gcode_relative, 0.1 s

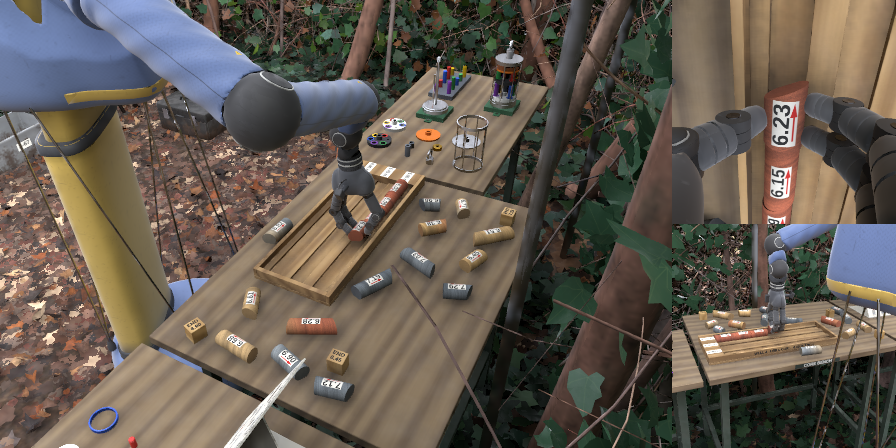R 625 -247 52, 10 -6 -99, -87 48 -12, 28, tips 0 -25 176, 15 25 178, -15 25 178. Base. Camera 605 -1410 953, -3 79 -61, 100 1 -4

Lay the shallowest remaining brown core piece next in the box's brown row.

G91 G1 X0.7 Y0.8 Z-3.1 A0.0 B0.0 C0.0 S12.8
